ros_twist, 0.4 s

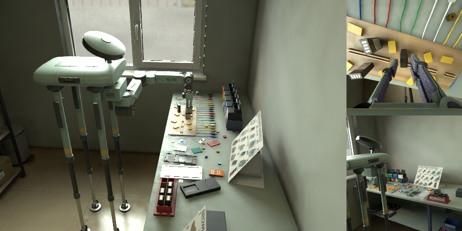R 627 356 864, 0 0 -100, 24 -97 0, 32. Base. Camera 639 -1603 1809, -6 89 -46, 100 6 0

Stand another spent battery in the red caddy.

twist: {linear: {x: 0.001, y: 0.001, z: -0.022}, angular: {x: 0.00, y: 0.00, z: 0.00}}
gripper: {position: 0.032}
cmd_vel: {linear: {x: 0.000, y: 0.000}, angular: {z: 0.000}}
